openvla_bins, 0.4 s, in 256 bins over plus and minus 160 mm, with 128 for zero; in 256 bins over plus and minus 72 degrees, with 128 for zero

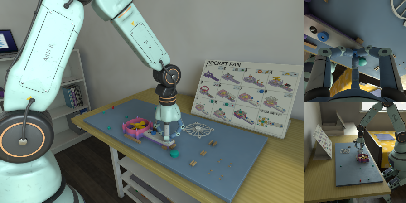R 63 142 707, 6 93 37, 76 19 -62, 13, tips 0 -14 133, 13 6 133, -12 7 133. Base. Camera 441, -6 -93 -37

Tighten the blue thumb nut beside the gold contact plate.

128 128 128 134 213 162 0 128 128 128 126 127 126 130 127 126 128 128 128
